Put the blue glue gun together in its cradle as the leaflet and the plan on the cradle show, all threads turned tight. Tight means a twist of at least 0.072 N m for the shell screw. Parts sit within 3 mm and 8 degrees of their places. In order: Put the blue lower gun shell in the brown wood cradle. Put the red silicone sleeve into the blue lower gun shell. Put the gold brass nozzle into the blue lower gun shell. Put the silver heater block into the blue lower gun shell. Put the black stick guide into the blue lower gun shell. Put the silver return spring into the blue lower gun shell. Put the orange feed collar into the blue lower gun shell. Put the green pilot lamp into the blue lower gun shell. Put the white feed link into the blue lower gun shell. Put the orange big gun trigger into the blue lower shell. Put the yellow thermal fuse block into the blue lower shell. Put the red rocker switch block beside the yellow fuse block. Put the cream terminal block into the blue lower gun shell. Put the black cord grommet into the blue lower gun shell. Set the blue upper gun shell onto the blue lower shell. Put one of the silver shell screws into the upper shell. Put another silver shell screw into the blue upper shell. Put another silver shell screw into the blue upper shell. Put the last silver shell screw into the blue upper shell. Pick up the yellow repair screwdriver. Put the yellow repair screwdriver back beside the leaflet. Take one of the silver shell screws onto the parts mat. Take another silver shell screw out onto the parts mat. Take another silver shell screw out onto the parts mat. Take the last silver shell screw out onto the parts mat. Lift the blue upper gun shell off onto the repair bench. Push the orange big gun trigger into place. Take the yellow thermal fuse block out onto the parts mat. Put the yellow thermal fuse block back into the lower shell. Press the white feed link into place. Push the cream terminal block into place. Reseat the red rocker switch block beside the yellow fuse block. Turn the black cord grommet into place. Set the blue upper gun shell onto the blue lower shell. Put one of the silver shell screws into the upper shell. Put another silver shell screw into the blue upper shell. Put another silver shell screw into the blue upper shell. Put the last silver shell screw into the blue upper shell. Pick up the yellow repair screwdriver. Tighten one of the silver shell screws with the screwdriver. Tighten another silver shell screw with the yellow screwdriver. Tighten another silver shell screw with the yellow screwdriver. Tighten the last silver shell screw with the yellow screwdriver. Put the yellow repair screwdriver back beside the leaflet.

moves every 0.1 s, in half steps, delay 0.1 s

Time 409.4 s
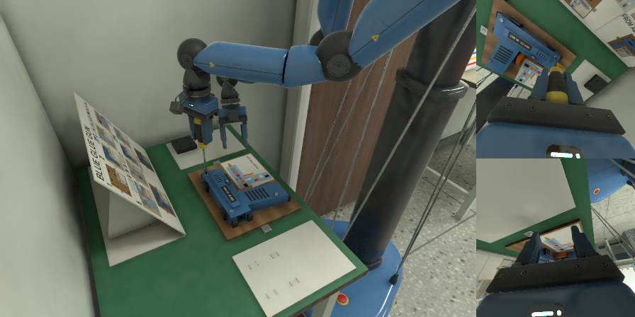C539 R497654458510587451598500520060e566576478 L476621421500600499423501564030e551555396

L500504500500538500500
L500504500500538500500
L500504500500536500500
L500504500500526500500
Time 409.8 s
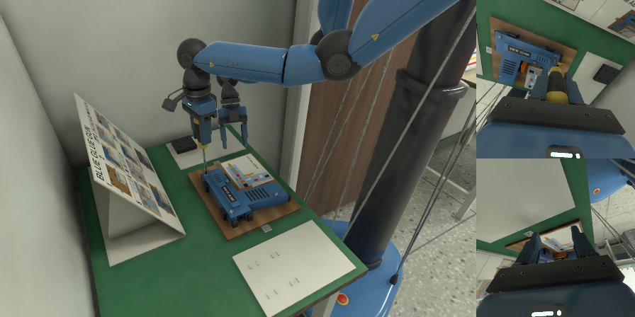C539 R497654458510587451598500520060e566576478 L476621421501600499442501581030e551554397

hold
hold
L502504500500496502500
L502504500500488502500
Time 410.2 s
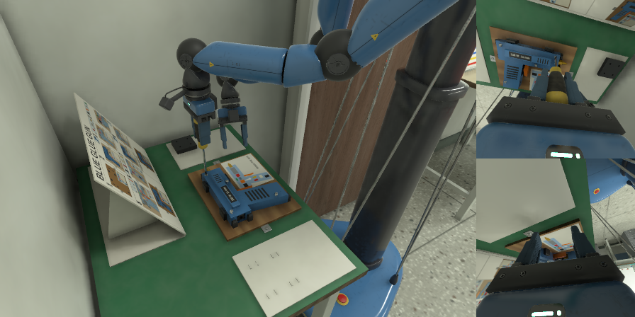C539 R497654458510587451598500520060e566576478 L476621421501600499450501587030e551554397

L500496500500480500500
L500490500500478500500
hold
L500496500500496500500
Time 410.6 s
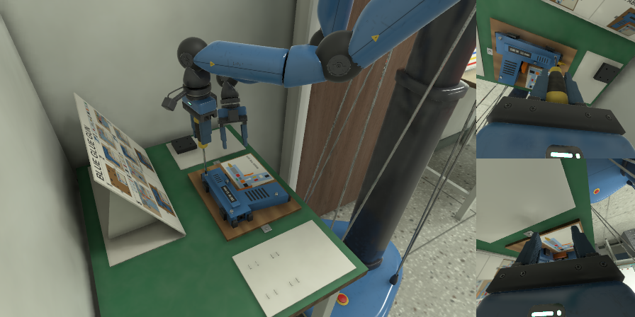C539 R497654458510587451598500520060e566576478 L476620421500600499439501579030e551555397

hold
hold
L500488500500454500500
L500482498500406500500
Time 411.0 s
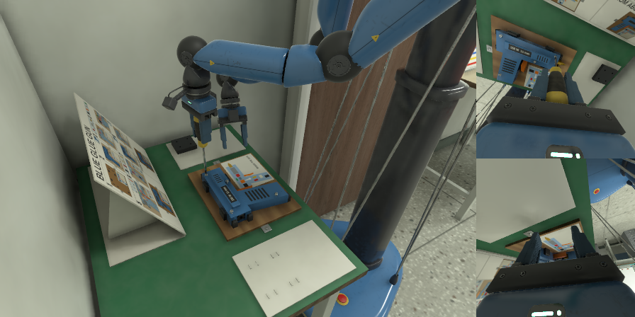C539 R497654458510587451598500520060e566576478 L476620421500600499438501578030e551555397

L502486498500392500500
L504496498500392500500
L508498496500392500500
L512498494500392502500
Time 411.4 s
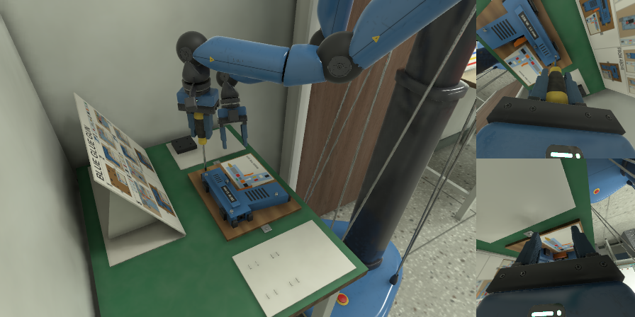C539 R497654458510587451598500520060e566576478 L476617421501600500401501513030e552555396

L514500494500390502500
L516500492500390500500
L518498490500392500500
L520500490500392500500
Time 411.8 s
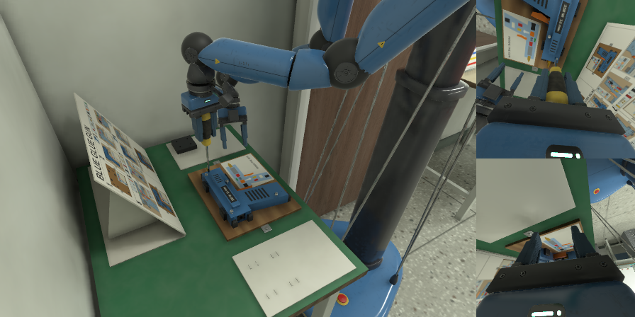C539 R497654458510587451598500520060e566576478 L479617419500600500424500435030e555558395

L522500490500392500500
L522500490500392500500
L522500488500390500500
L522500488500390500500
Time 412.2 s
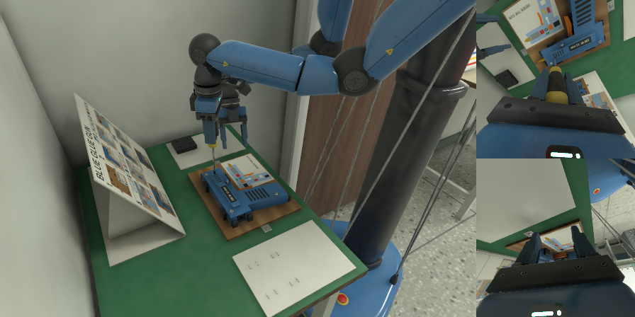C539 R497654458510587451598500520060e566576478 L483617417500600500497500400030e560561393

L522498490500392500500
L522498490500392500500
L518500492500392500500
L516500492500390500500
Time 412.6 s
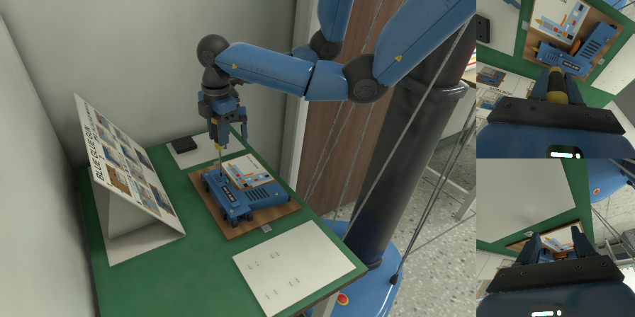C539 R497654458510587451598500520060e566576478 L488617414500600500573500431030e564564391

L514498492500390500500
L512500494500390500500
L508504496500392500500
L506506498500392502500
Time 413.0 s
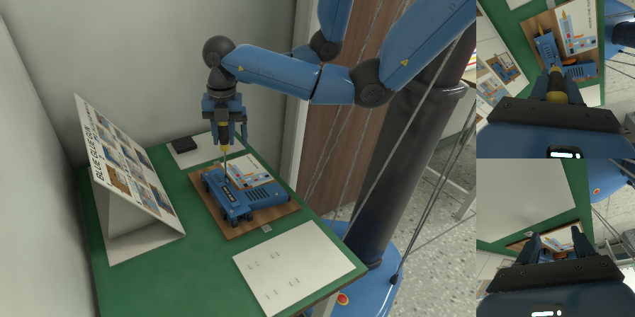C539 R497654458510587451598500520060e566576478 L491617413501600500600500509030e567566390

L504504500500390502500
L502502500500398500500
L500500500500438500500
L500500500500480500500
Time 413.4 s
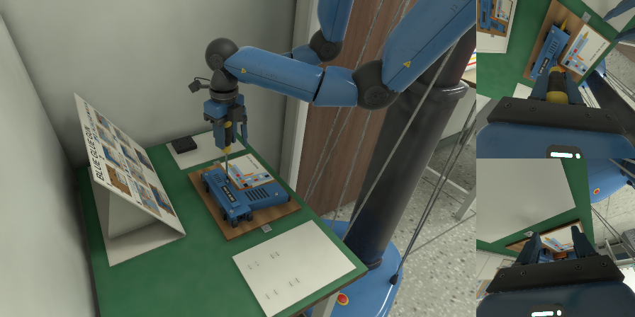C539 R497654458510587451598500520060e566576478 L492618413500600500562500578030e568567390

hold
L500498500500500500500
hold
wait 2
L500508500
